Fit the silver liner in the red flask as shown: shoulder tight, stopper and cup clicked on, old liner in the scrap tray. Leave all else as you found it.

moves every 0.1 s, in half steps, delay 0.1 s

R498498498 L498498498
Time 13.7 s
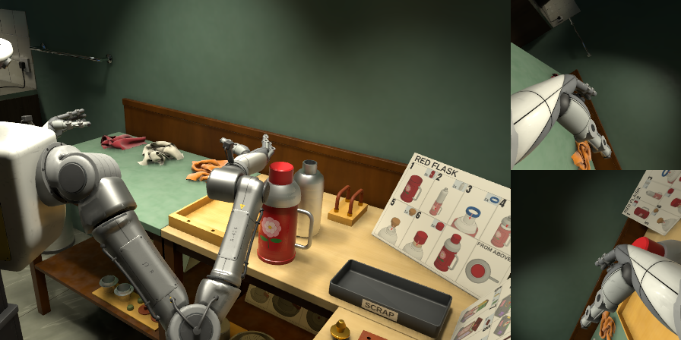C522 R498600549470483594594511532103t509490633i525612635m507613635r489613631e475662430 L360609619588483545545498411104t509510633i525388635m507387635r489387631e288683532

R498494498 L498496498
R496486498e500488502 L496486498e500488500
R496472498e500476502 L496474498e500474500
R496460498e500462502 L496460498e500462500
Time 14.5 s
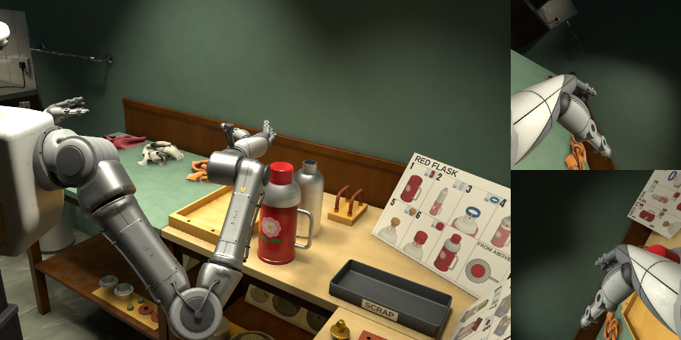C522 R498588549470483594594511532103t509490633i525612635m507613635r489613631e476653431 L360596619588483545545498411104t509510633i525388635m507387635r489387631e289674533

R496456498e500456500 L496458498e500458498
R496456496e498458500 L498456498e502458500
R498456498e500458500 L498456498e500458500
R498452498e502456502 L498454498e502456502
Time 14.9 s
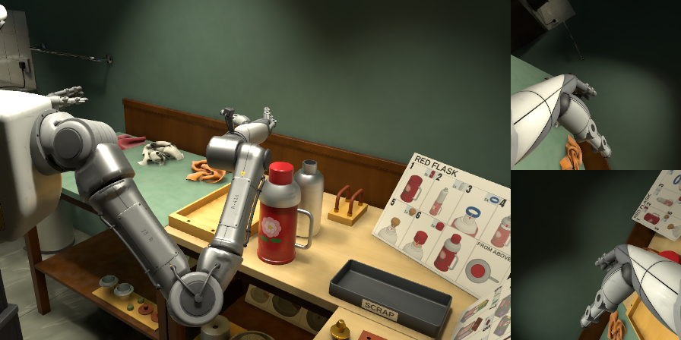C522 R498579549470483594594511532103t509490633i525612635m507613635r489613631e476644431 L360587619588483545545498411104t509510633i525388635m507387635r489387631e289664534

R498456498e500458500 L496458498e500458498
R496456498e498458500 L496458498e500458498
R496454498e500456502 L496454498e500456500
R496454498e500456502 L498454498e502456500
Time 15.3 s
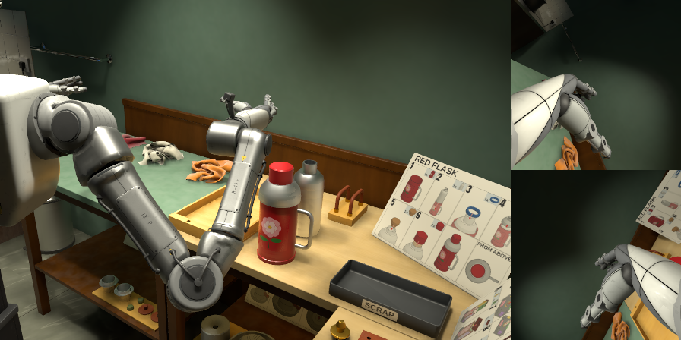C522 R498570549470483594594511532103t509490633i525612635m507613635r489613631e476635431 L360579619588483545545498411104t509510633i525388635m507387635r489387631e289655533

R498454498e500456502 L498454498e502456502
R498454498e500456502 L498456498e500456500
R496454498e500456502 L496454498e500456500
R496460498e498458500 L496460498e500458496
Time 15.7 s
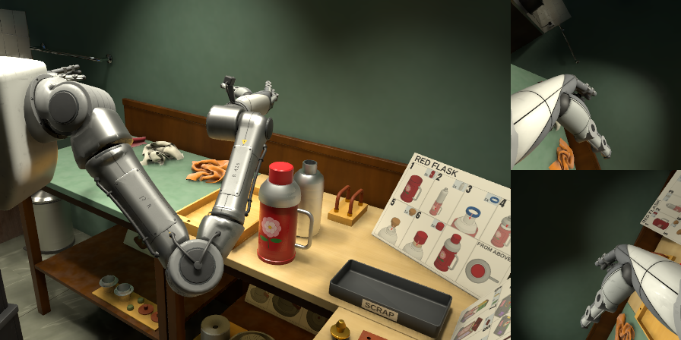C522 R498561549470483594594511532103t509490633i525612635m507613635r489613631e476625431 L360569619588483545545498411104t509510633i525388635m507387635r489387631e289646534

R496468498e492462495 L496470498e499462490
R498482498e494476497 L498482498e501476492
hold
hold
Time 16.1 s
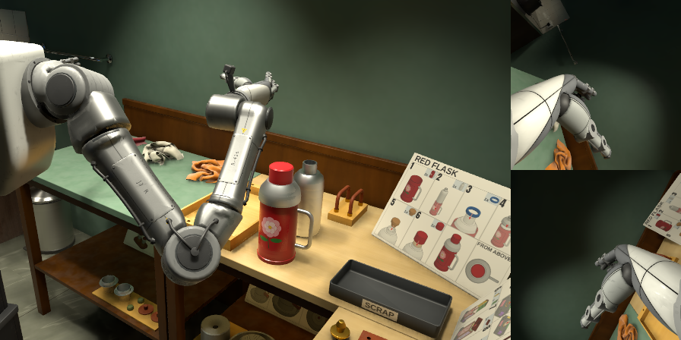C522 R498556549470483594594511532103t509490633i525612635m507613635r489613631e475618430 L360564619588483545545498411104t509510633i525388635m507387635r489387631e288639532

L496498500
hold
hold
B501497497
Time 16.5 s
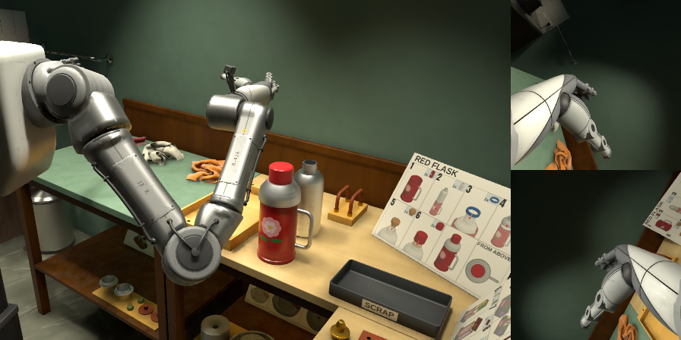C522 R498556549470483594594511532103t509490633i525612635m507613635r489613631e475618430 L360564619588483545545498411104t509510633i525388635m507387635r489387631e288639532

R496496498 B502490488
B504479475
B506467462
B508456450
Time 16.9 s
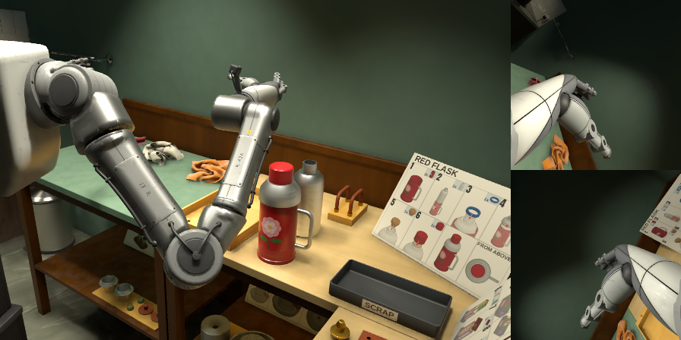C522 R506555543474483595596511528103t509490633i525612635m507613635r489613631e478618426 L372565619590482541541498409104t509510633i525388635m507387635r489387631e295639534

B509448440
B509442433
B509438428
B510436426
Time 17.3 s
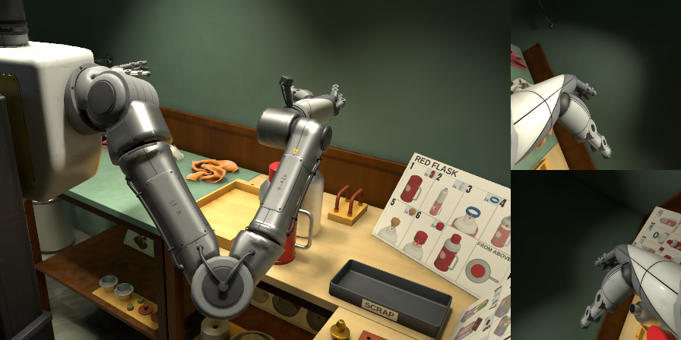C522 R542556514491483598599511511103t509490633i525612635m507613635r489613631e491618406 L423565613595483524524498403104t509510633i525388635m507387635r489387631e328639543

L496496496 B510437427
B509440431
B508445437
B508453445
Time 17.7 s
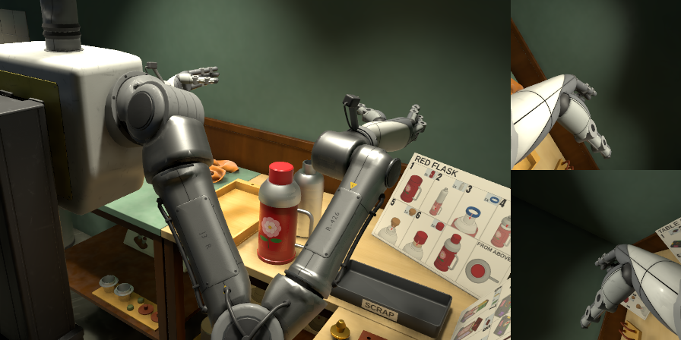C522 R574556473512483598599512490103t509490633i525612635m507613635r489613631e502618378 L478564594598483504504498400104t509510633i525388635m507387635r489387631e371639545

B507463456
B505474469
B503485483
hold
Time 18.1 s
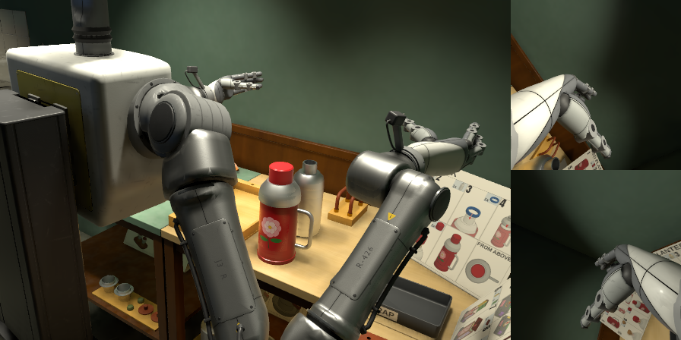C522 R588556448523483596597511479103t509490633i525612635m507613635r489613631e506618359 L506564579598483493493498400104t509510633i525388635m507387635r489387631e397639542

hold
hold
hold
hold
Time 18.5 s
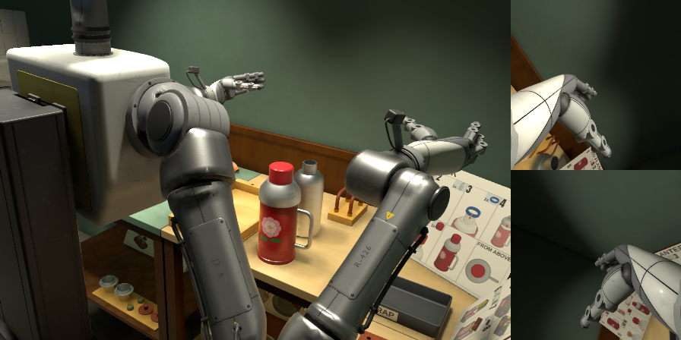C522 R587555448523483596597511479103t509490633i525612635m507613635r489613631e506618358 L506564579598483493492498400104t509510633i525388635m507387635r489387631e400639542

hold
hold
hold
hold
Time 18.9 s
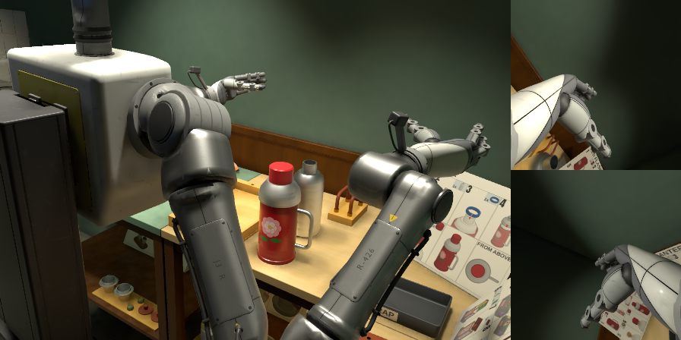C522 R588556447523483596597511479103t509490633i525612635m507613635r489613631e506618357 L507564579598483493492498400104t509510633i525388635m507387635r489387631e400639542

Rr500498500
Rr499479500 L498498498
Ri501500500r499445485
Rr500437458
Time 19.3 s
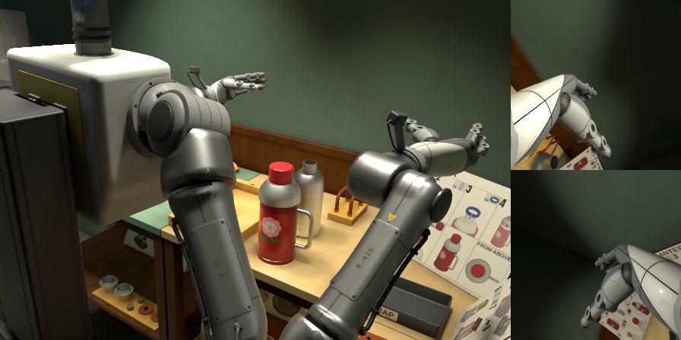C522 R588556447523483596597511479103t509490633i525612635m507613635r488600632e506618357 L507564579598483493492498400104t509510633i525388635m507387635r489387631e400639542

Rr501455444
Rr502484456
hold
hold
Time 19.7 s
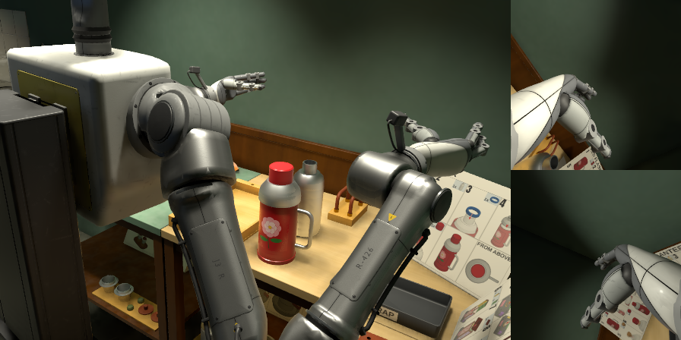C522 R588556447523483596597511479103t509490633i526612635m507613635r489544575e506618357 L507564579598483493492498400104t509510633i525388635m507387635r489387631e400639542

Rr500500498
Lt499504499i500495498m500498499
Lt498513494i500486493m500489494r500494497
Lt498522488i500475483m500480487r500486492
Lt498523485i500473479m500473480r500479485
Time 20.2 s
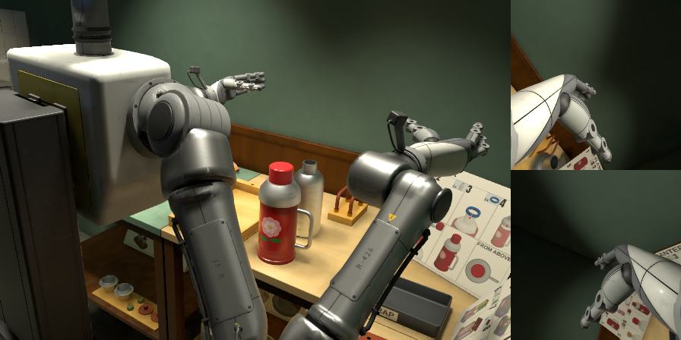C522 R588556447523483596597511479103t509490633i526612635m507613635r489544571e506618357 L507564579598483493492498400104t508518630i525381632m507381632r489384630e400639542

Lt498517488i500483483m500483485r500479483
Lt499509492i500492490r500487488
Lm500496495r500493493
Lm500497497r500495495
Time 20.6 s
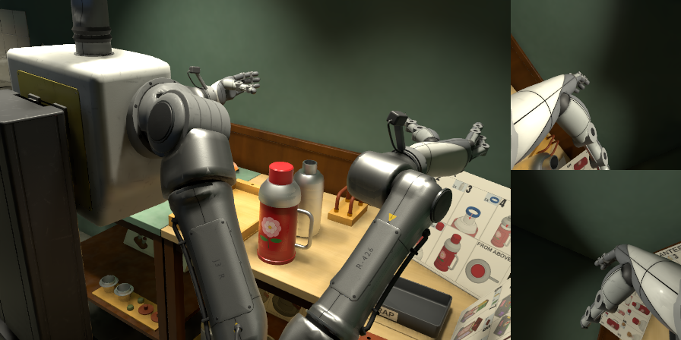C522 R588556447523483596597511479103t509490633i526612635m507613635r489544571e506618357 L507564579598483493492498400104t506538616i525358613m507360615r489361612e400639542

R496500504t501504501i500498501m500498500 L496502500t500499500i500502502m500501502r500501502
R494512524494494499500t500503501i500499500m500499500 L493518491500504504500t500495503i500506506m500507507r500504504
R492526547488486501500t500510502i500496501m500496500r500500499 L490538483501506506500t501494505i500509509m500510510r500508508
R488538569482480500500t500501500i500501500m500499500r500499500 L486558477501508510500t501494504i500505505m500505505r500505505
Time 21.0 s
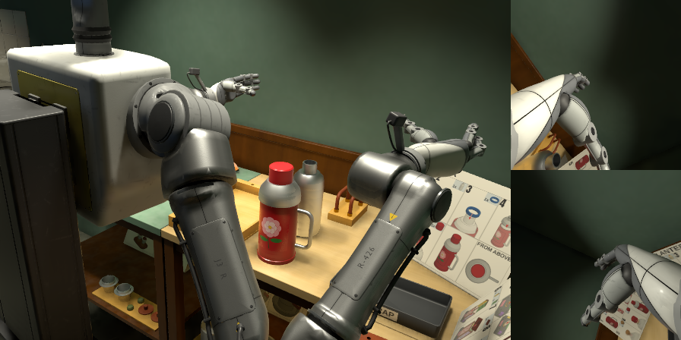C522 R588558451520485597598511481101t509493634i526609636m507612635r489544571e507618358 L506567578598485491491498400104t506536617i525361616m507362617r489362614e399639541

R482544583478478500500i500503499r500499500 L484570472503510512500t500496506i500506505m500505504r500505504e437508486
R478548588476476498500t499507501i500501500m500495501r500500499 L487578471503512514500t500497505i500504503r500503502e428504491
R472550590474474498500t500498499i500504499m500499500r500501500 L487582471503514514500t500498502e433502490
R466550589474474498500t500499500i500503499 L489584471503514514500t499493502i500506503m500503501r500501501e439502488
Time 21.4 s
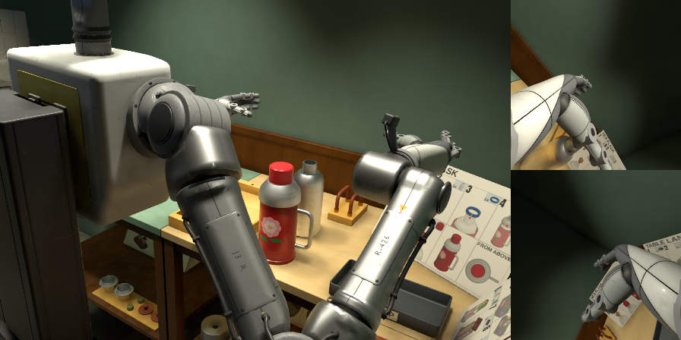C522 R584568468504500600600508496093t510498635i525607637m506608636r489543571e515614358 L504582572599494484484498401104t506529625i525369622m507369623r489368619e387641538

R458548587474474496500t499504500i500499500m500498500r500500499 L493584471503514514500t500500499i500501500m500500501e444498493
R452546584474474494500t500497500i500499500m500501500r500500501 L495584471505514514500t500501500i500499500m500499500e450496495
R446544583472474493500 L496584474505514514500m500499500e456494498
R440542581473476491500r500500501 L498584474505512514500e462494499
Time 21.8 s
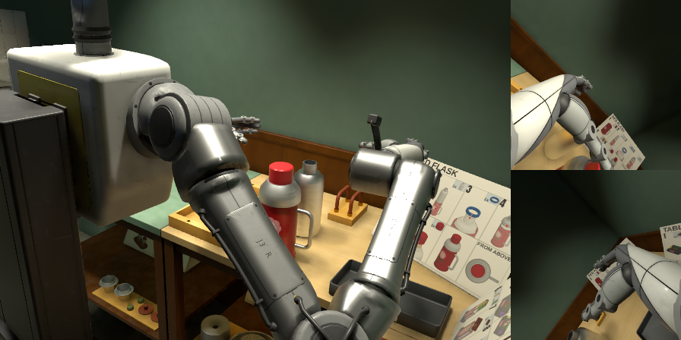C522 R575579486487517598599506513093t510497635i525604637m506608636r489544571e526609361 L503600565597504475475499403104t507529624i525370623m507369624r489369619e375642535

R435540578473476491500 L500584476505512514500
R429538574475476490500 L502584476505514514500
R427536572475476490500 L504584478505514514500
R425536571475476488500 L506584476505512514500
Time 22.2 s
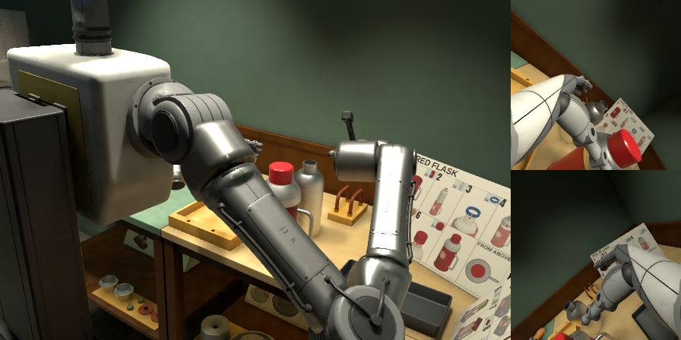C522 R562589502473535589596503528097t509493634i525604637m506609636r489544571e538606370 L504619560593515467466499406104t506530624i525369623m507369623r489369619e369641534

R423536571475476488500 L506584476507512515500
R423536571475476488500e550504589 L506582476507512513500
R423536571475476486500 L506578480507512513500
R427534568477478486500 L506570482505510511500e500494518
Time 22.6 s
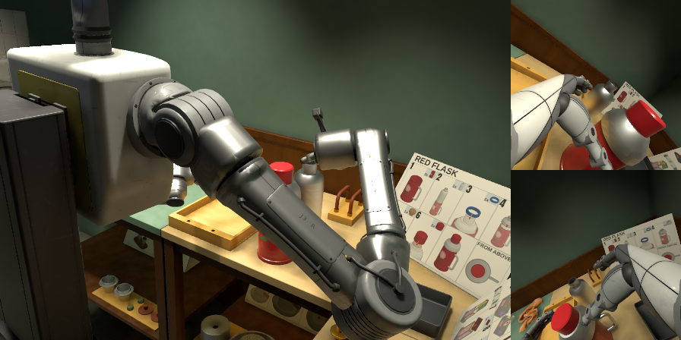C522 R546598516462552576590502543097t509493634i525604637m506609636r489544571e549606384 L506637555588525460459500409104t506530624i525369623m507369623r489369619e367640534

R436530562481480486500 L503560484505510511500e502494518
R445524551485484489500 L503550486503508508500e505498511
R454518540487486491500 L503538488503506506500
R470510525491490493500 L501524490504504504500
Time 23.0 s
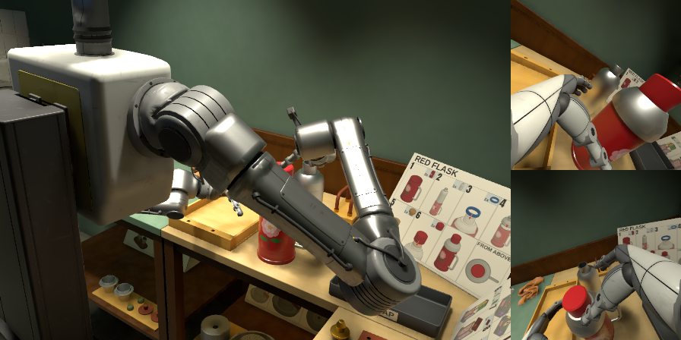C522 R534605528458565564584500554097t509493634i525604637m506609636r489544571e555607403 L507649552584532455453500412104t506530624i525369623m507369623r489369619e367640536

R481506514494494495500 L499516494
R489502507 L498506496500502502500
L498502498
R496498500
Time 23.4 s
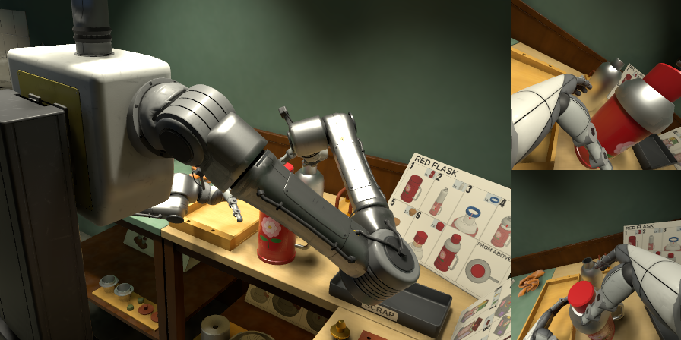C522 R531606531458568560582500558097t509493634i525604637m506609636r489544571e556607410 L507653551582534454451500413104t506530624i525369623m507369623r489369619e368640536

hold
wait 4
R496498498 L498496498
hold
hold
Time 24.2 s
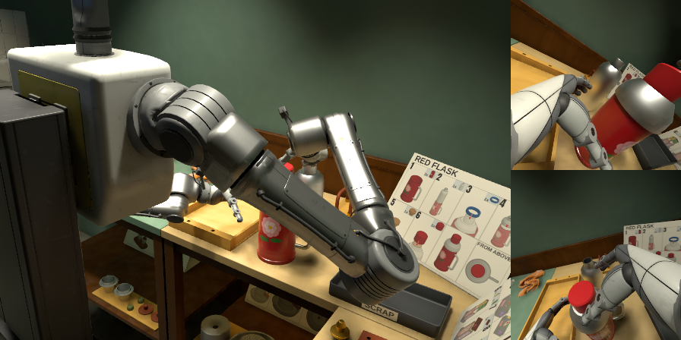C522 R531606531458568560582500558097t509493634i525604637m506609636r489544571e556607410 L507653551582534454451500413104t506530624i525369623m507369623r489369619e368640536

R496498500
hold
R496502502i500507498m500499500 L500500498t500498501i500503502m500502502r500502501
R487522513t501504500i500503498m500495500 L513506491t501494502i500507504m500506504r500505504
R478544526t501507500i500499499m500492500 L528516480t501490503i500510506m500509506r500509506
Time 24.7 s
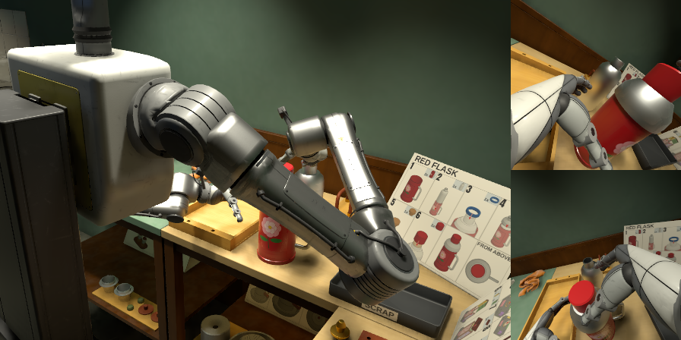C522 R530607531458568560582500558097t509493634i525605637m506609636r489544571e556608410 L508653550582534454451500413104t506529624i525370623m507369624r489369619e368640536

R473554532t502510500i501494499m500490500 L543526470t501489504i500511507m500511507r500511508
R475548532t502509500i501497498m500489500 L551530465t501493503i500510507m500511507r500511507
R482530520500500498500t502509500m500489500 L555528465i500510506m500511506r500511506
R489514511t502509500i500498499m500489500 L549524468t500497501i500510504m500511503r500511503
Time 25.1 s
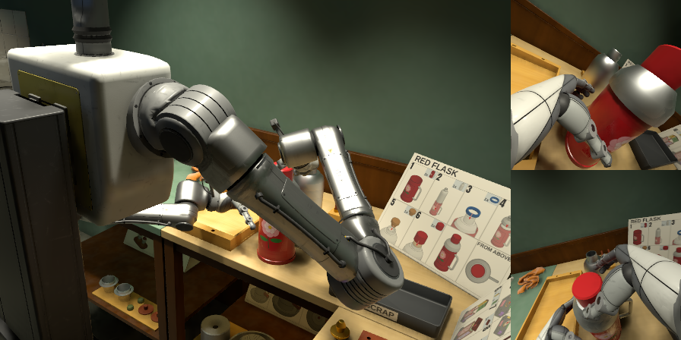C522 R526616537458568560582500558079t511504634i526600637m506598636r489544571e552614415 L516657545582534454451500413104t508518630i525381631m507381632r489380628e376644530

Rt502509500i500494500m500489500 L536516475t501494503i500511502m500511501r500511502
Rt502509500i500490500m500489500 L522510484t501493504i500499500m500511501r500506501
Rt500498500i500489500m500501500 L511504491502500500500i500502501m500501501r500506500
Ri500489500 Lt500481504i500513503m500505501r500502500
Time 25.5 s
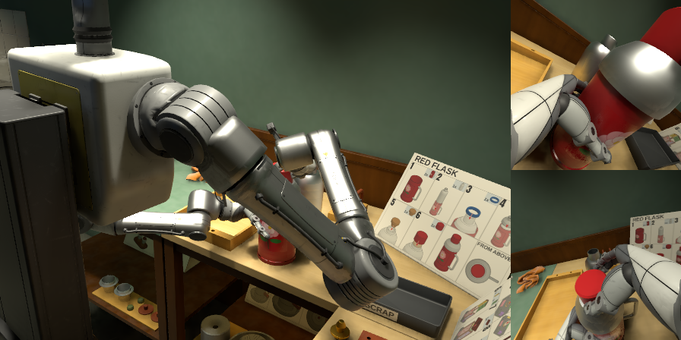C522 R525618539458568560582500558065t512510634i526594636m506588636r489544571e551616416 L524661541582534454451500413104t508517630i525389634m507391635r489392631e385646523

Ri500490500 L503500494t502459505i499529505m500510501r500503501
Rt501517499i499494499m500489498r500500499 Lt503445502i499535503m500516500r500507501
Rt503535494i499486498m500481495r500500497 L500500498t502450501m499517500r500509501
Rt504549488i498478496m500475493 Lt501452501i498533503r500509501
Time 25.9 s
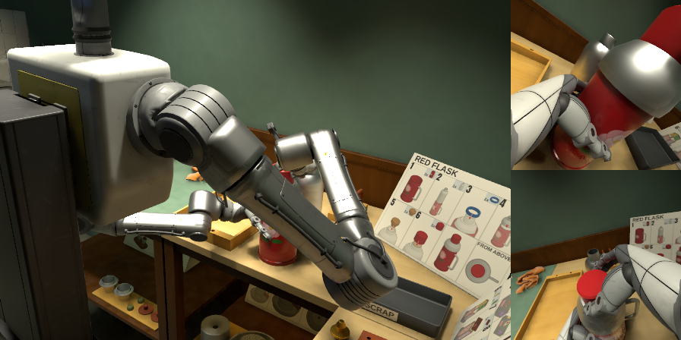C522 R525618539458568560582500557063t512509634i526587636m506589636r489544571e551616416 L525662540582534454451500413104t508513632i525389635m507391635r489391631e385646523

Rt504546488i498477496r500500497 Lt501452500m499518500
Rt504547487i498474495m499472492r500500497 Lt501453500m499519500r500510502
R496494498t504546487r500500497 Lt501453500i498533503
R496478498t504546487r500500497e503496508 Lt501454500
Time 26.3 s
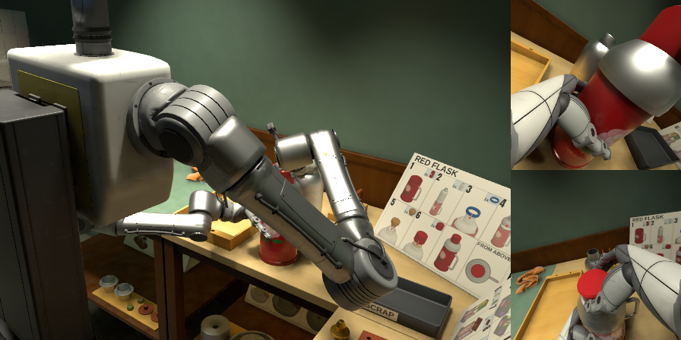C522 R525619539458568560582500557059t512512634i526587635m507589635r489544567e551616416 L525662540582534454451500413104t509512632i525389634m507390635r489391631e386646523

R496456500t504547487i497475495m500472492r500501497e512488519 Lt501454500i498533503
R500430500t504547486r500501497e525472530 Lt501454500
R512418505t504547486r500501497e533460537 Lt501454500
R545434516500502500500t504547486r500501497e531460529 Lt501454500r500509502
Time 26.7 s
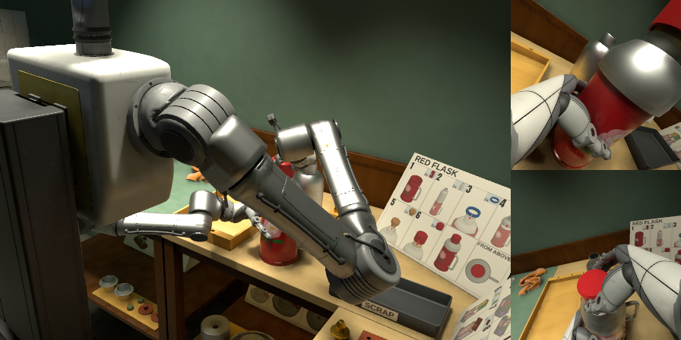C522 R525611539458568560582500558059t512512634i526587635m507588635r489544564e553613419 L525662540582534454451500413104t509512632i525389634m507390635r489391631e386646523

R576466529500504500500t504547486e525466514 Lt501454500
R595498535500506500500t504547486r500501499e516478503 Lt501455500
R599518535500506500500t504547486r500501499e508488501 Lt500455500i498534503
R593538533500506500500t504547487 Lt500455500
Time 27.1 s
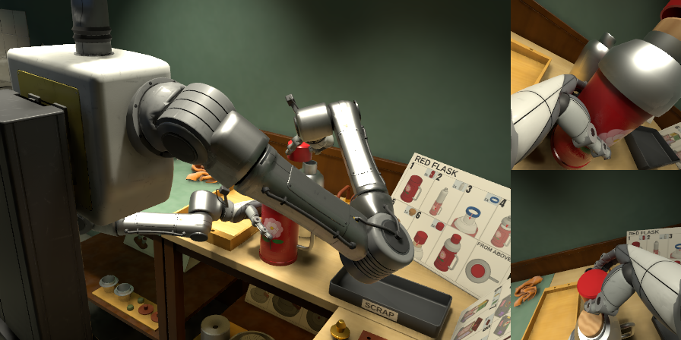C522 R539602544460569560583500556059t512512634i526586635m507588635r489546561e559606423 L525662540582534454451500413104t509511632i525389634m507390635r489391631e386646523

R587552532500508500500t504547487 Lt500455500
R578570529502508498500t504547487 Lt500455500
R566582524502508498500t504548486 Lt500455500
R554592519500508498500t504548486e475532506 Lt500455500
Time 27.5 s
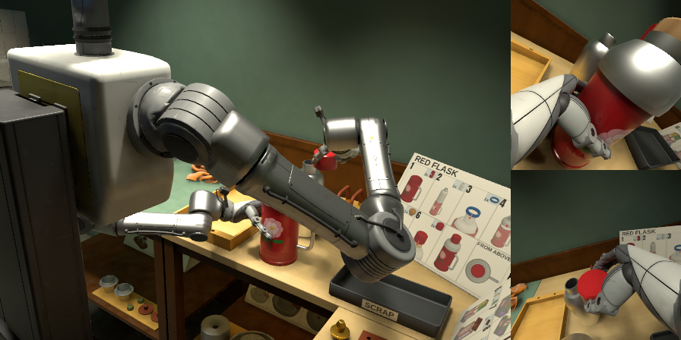C522 R558613551462569562585500552059t512512634i526586635m507588635r489546560e559606423 L525662540582534454451500413104t509511632i525389634m507390635r489391631e386646523

R547598516500508500500t504548486e473536510 Lt500455500
R543602516500508500500t504548486 Lt500455500
R543602516500508498500t504548486 Lt500455500
R541604516500508498500t504548486 Lt500456500
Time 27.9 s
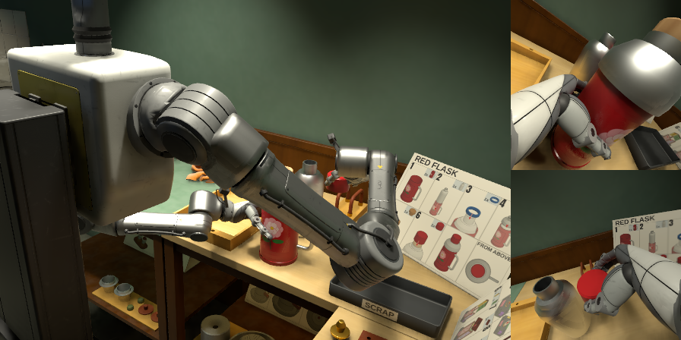C522 R569632555464568564588501548059t512512634i526586635m507588635r489546560e554612425 L525662540582534454451500413104t509511632i525389634m507389635r489390631e386646523

R541602514t504548486 Lt500456500m499520500
R541602514500506498500t504548486e479522532 Lt500456500i499535503
R541600514500508498500t504548486 Lt500456500r500509501
R531596513t504548486 Lt499456500
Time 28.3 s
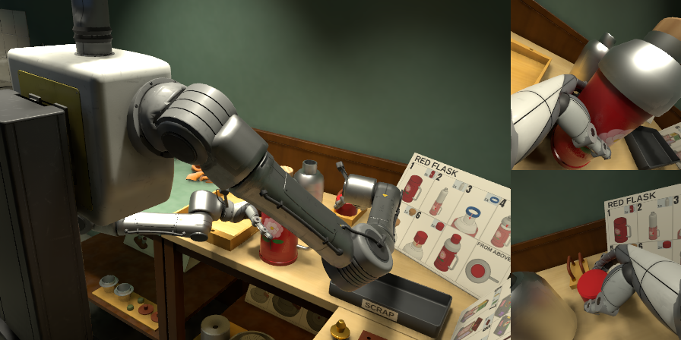C522 R578653558467569565589500545059t512512634i526586635m507588635r489546560e551615429 L525662540582535454451500413104t509511632i525389634m507390635r489390631e386646523

R523586510500506498500t503548486 Lt499456500i498535503
R514578505t503548486 Lt499456500i498534503
R506568501t503548486 Lt499457500
R502552500t503548486 Lt499456500i498535503r500510502
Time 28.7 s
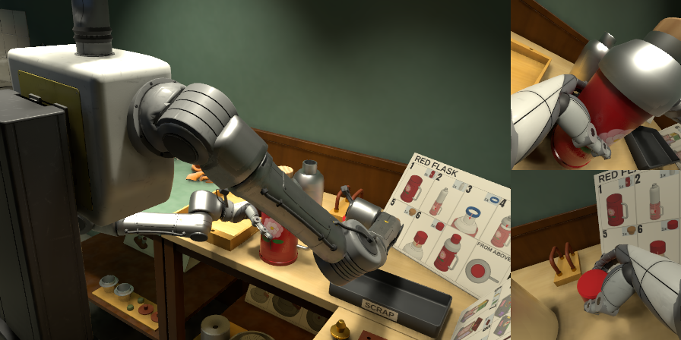C522 R584671560469569566591500542059t512512634i526586635m507588635r489546560e549617437 L525662540582534454451500413104t509511632i525389634m507390635r489391631e386646523

R500536498t503548486 Lt499457500
R498520498t503548486 Lt499457500
Rt503548486i498476495 Lt499457500r500509501
Rt503548486 Lt499457500i498535503
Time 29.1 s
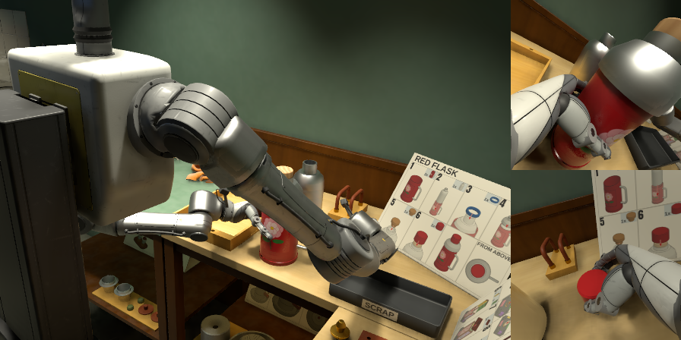C522 R585679560469569566591500542059t512512634i526586635m507588635r489546560e546619440 L525662540582534454451500413104t509511632i525389634m507389635r489390631e386646523

R496498500500502500500t503548486 Lt499457500
Rt503548486 Lt499457500i498536503r500510502
Rt503548487 Lt499457500
Rt502537492i498482497m499479495 Lt499457500
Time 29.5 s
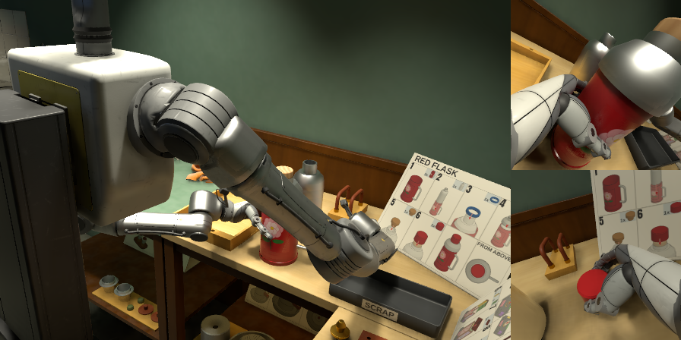C522 R585680560470569566591500541059t512512634i527586635m507588635r489546560e546619440 L525662540582534454451500413104t509511632i525389634m507390635r489391631e386646523

Rt500513499i499494500m500493499 Lt499457500
Rt500499500i500501500m500500501 Lt499458500i498535503r500509502
Rm500501500 Lt499458500
R496498500500502500500i500501500 Lt499458500i498536503
Rt500501500m500501500 Lt499458500
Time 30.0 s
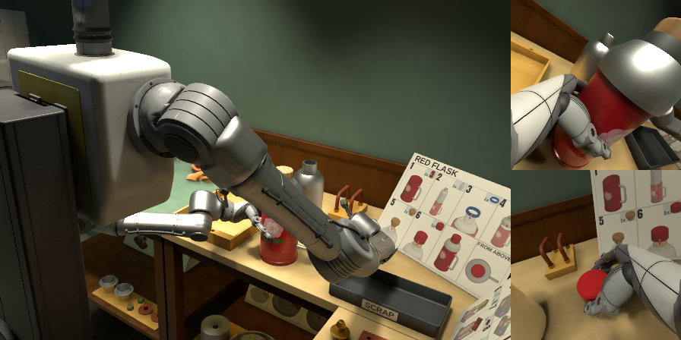C522 R585680560470569566591500541064t512509634i527588635m507590636r489546560e546619440 L525662540582534454451500413104t509511632i525389634m507389635r489390632e386646523

R496494498t500498500i500503500m500503500 Lt498458500
R501480490t499495500i500506500m500507500r500499503 Lt498458500
R506462480500498500500t499493499i499509499m500509499r500499506 Lt498458500i498536503
R505438468500496500500t499494500i499510500m500510500r500499507e520486454 Lt498459500
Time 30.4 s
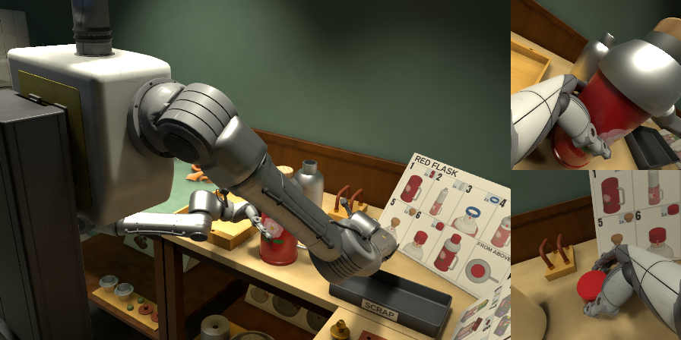C522 R586678559471569566591500540071t511506634i527592636m507595636r489546561e547619439 L525662540582534454451500413104t509511632i525389634m507389635r489390632e386646523

R499418462496496498500t499495500i499509500m500508500r500499506e523482442 Lt498458501i498536503
R482404460492496495500i499505500m500504500r500499505e524480440 Lt498458501
R467398465486494495500t500499500i500501500m500500499r500499504e523476448 Lt498458501
R457398466484494495500 Lt498458501r500508501
